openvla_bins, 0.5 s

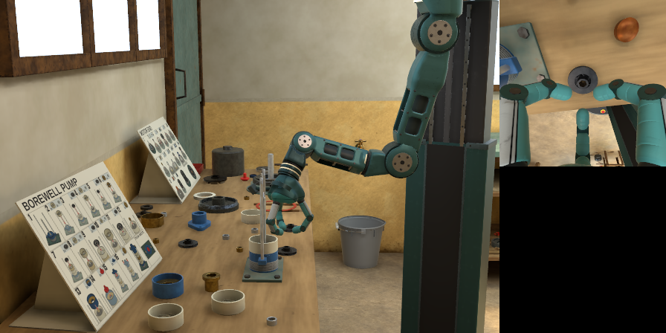R 99 180 1665, 2 98 20, 68 -16 72, 32, tips 0 -25 137, 21 12 136, -21 12 136. Base. Camera 565, -2 -98 -20

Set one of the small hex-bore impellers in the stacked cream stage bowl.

129 149 133 128 77 118 58 128 128 128 128 128 128 128 128 128 128 128 128
